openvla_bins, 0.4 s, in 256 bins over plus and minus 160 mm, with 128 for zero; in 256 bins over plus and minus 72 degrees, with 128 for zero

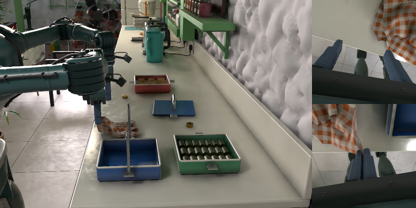R -195 53 1142, 0 94 34, 26 33 -91, 2. L -187 -40 1328, 0 94 34, 15 34 -93, 79. Base. Camera 534, 0 -94 -34

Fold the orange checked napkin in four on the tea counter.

128 128 128 128 128 128 0 127 162 122 128 113 123 73 128 128 128
